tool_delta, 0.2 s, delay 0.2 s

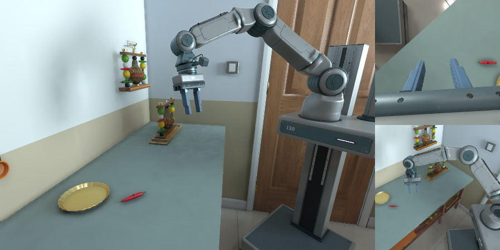R 22 143 673, 17 97 -17, -72 1 -70, 42. Base. Camera 434, 0 28 96, 100 -1 0

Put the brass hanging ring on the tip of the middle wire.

R500498500500500500500 B395511378
